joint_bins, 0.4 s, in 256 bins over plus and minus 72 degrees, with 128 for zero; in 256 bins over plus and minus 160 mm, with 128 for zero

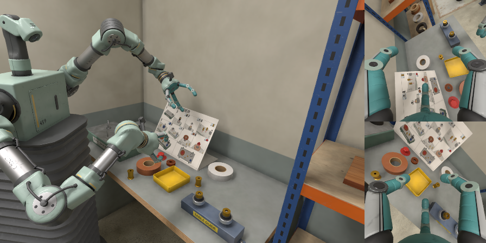R joints 55 25 -47 106 -130 77 -123, 538 38 1042, 25 78 -57, 95 -30 0, 72, tips 0 -44 147, 38 22 147, -38 22 147. L joints 136 -10 140 105 -54 -82 -9, 616 249 1179, 66 -45 -60, -57 -82 0, 121, tips 0 69 147, 59 -34 147, -59 -34 147. Torso joints 410. Base. Camera 701 -774 1486, -8 93 -36, 99 10 5

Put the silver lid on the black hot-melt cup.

128 128 128 128 128 128 128 129 128 128 128 128 128 128 128 128 128 120 138 113 109 115 100 133 167 128 121 128 118 134 128 138 134 128 128 128 128 128
